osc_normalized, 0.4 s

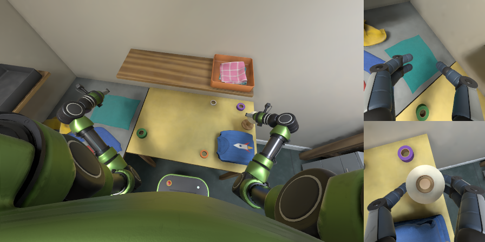R 563 -387 116, 51 -11 -85, -21 -98 0, 64, tips 0 -39 145, 12 42 147, -12 41 147. L 488 503 270, 59 40 -71, 70 -69 20, 47, tips 0 33 145, 12 -31 146, -12 -32 147. Base. Camera 96 8 869, 45 6 -89, 13 -99 0

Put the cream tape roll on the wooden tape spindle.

[0.000, -0.001, -0.063, 0.000, 0.000, 0.000, 0.22, 0.000, 0.000, 0.000, 0.000, 0.000, 0.000, 0.000, 0.000, 0.000, 0.000, 0.000, 0.000, 0.000, 0.000, 0.000, 0.25, 0.000, 0.000, 0.000, 0.000, 0.000, 0.000, 0.000, 0.000, 0.000, 0.000, 0.000, 0.000]
